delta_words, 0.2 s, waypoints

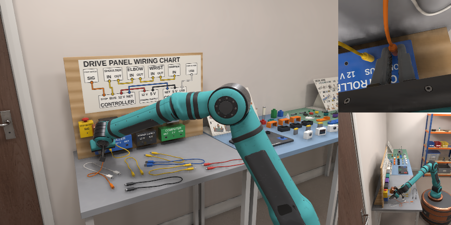R -363 460 1077, -32 66 68, -90 1 -43, 11. Camera 517, -1 24 97, 100 4 0

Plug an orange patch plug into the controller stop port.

R right 4 near 6 tipnear 1 close 10
